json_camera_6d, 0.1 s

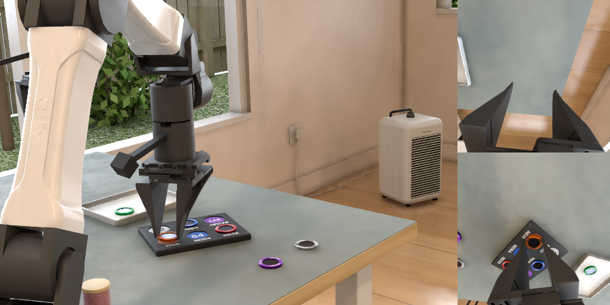R -83 105 1009, 4 97 25, -96 -3 27, 29. L -339 -52 1326, 7 96 25, -66 -15 74, 75. Camera 375, -5 -97 -25
{"right": {"position": [-0.083, 0.105, 1.009], "rotation": [-0.272, 0.250, -0.929, -0.962, -0.032, 0.273], "gripper": 0.029}, "left": {"position": [-0.339, -0.052, 1.326], "rotation": [-0.749, 0.218, -0.626, -0.659, -0.147, 0.738], "gripper": 0.075}}

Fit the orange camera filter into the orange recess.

{"right": {"position": [-0.083, 0.106, 1.010], "rotation": [-0.287, 0.253, -0.924, -0.957, -0.036, 0.288], "gripper": 0.027}, "left": {"position": [-0.339, -0.052, 1.326], "rotation": [-0.749, 0.218, -0.626, -0.659, -0.147, 0.738], "gripper": 0.075}}
